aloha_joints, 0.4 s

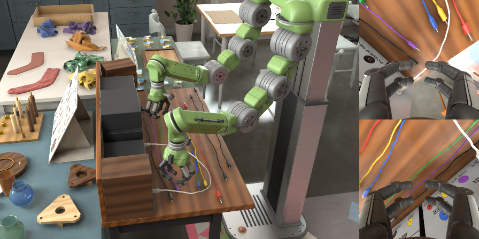R joints -15 18 23 73 123 147 91, 554 -62 87, 1 4 -100, 71 71 4, 21, tips 18 -18 130, 18 18 131, -18 18 131, -18 -19 131. L joints 24 22 23 67 121 146 57, 545 401 91, 0 0 -100, -75 66 0, 21, tips 19 18 131, 18 -19 131, -18 -18 131, -18 19 131. Torso joints 721. Base. Camera 735 1472 1022, -15 -84 -53, -98 18 1
[0.413, 0.386, 0.400, 1.168, 2.119, 2.546, 0.989, 0.17, 0.019, 0.018, 0.131, 0.018, -0.019, 0.131, -0.018, -0.018, 0.131, -0.018, 0.019, 0.131, -0.261, 0.314, 0.403, 1.268, 2.142, 2.565, 1.596, 0.16, 0.018, -0.018, 0.130, 0.018, 0.018, 0.131, -0.018, 0.018, 0.131, -0.018, -0.019, 0.131, 0.721, 0.000, 0.000, 0.000]

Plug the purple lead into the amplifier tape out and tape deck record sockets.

[0.390, 0.372, 0.372, 1.230, 2.078, 2.597, 1.280, 0.16, 0.019, 0.019, 0.130, 0.018, -0.018, 0.131, -0.018, -0.019, 0.131, -0.018, 0.019, 0.131, -0.150, 0.280, 0.418, 1.302, 2.084, 2.624, 1.687, 0.16, 0.018, -0.018, 0.130, 0.018, 0.018, 0.131, -0.018, 0.019, 0.131, -0.018, -0.019, 0.131, 0.721, 0.000, 0.000, 0.000]
